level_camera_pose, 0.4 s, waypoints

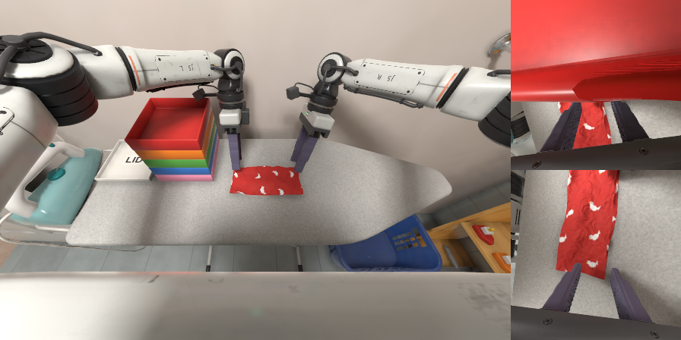R 130 426 326, -20 92 -34, 1 35 94, 50. L -58 424 333, 2 94 -35, 0 35 94, 50. Base. Head 0 55. Camera 1342, 0 82 57, 100 0 0
R533606332480592466501535594050 L485606333502594465500535594050 B500500500 E500500

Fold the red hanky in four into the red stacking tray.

R533600332479595477501523597050 L485599333502597477500523597050
